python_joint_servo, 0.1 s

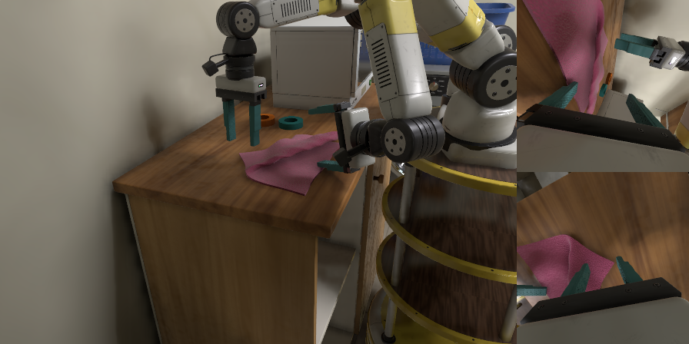R joints -43 70 14 36 -18 80 -28, 580 377 968, 1 5 -100, 98 -18 0, 60. L joints 29 38 -51 134 77 99 -86, 399 350 979, 76 -57 -30, 24 -18 95, 108. Camera 163 1135 1306, 40 -80 -45, -90 -42 -5
right.servo_j([-0.749, 1.216, 0.252, 0.621, -0.319, 1.401, -0.481])
right.gripper.move(0.060)
left.servo_j([0.502, 0.656, -0.887, 2.336, 1.340, 1.732, -1.509])
left.gripper.move(0.108)

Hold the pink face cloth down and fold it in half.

right.servo_j([-0.739, 1.213, 0.248, 0.681, -0.333, 1.373, -0.518])
left.servo_j([0.501, 0.660, -0.885, 2.337, 1.342, 1.726, -1.510])
left.gripper.move(0.110)
